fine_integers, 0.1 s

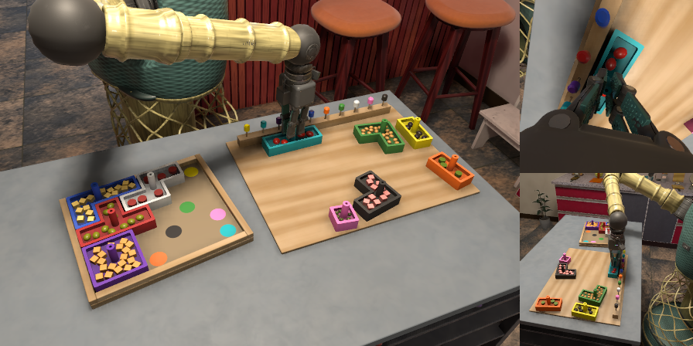R 584 -63 64, 0 0 -100, 97 -25 0, 10. Base. Camera 1127 -778 748, -49 53 -69, 73 69 2
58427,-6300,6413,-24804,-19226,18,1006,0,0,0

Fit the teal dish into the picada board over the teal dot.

58438,-6319,6753,-24819,-19215,22,608,-3,0,-3
